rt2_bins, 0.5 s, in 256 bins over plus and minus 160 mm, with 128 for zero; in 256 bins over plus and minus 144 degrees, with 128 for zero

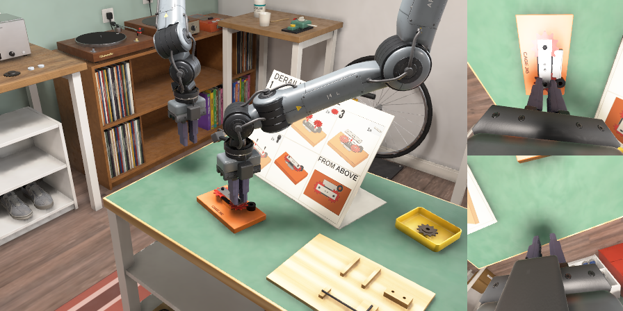R 345 -243 945, 0 0 -100, 100 10 0, 20. L 340 26 903, -1 0 -100, -100 10 1, 14. Base. Camera 830 819 1539, -45 -75 -49, -86 51 0

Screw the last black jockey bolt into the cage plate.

0 128 128 128 128 128 128 200 128 128 128 128 128 139 255 128 128 128
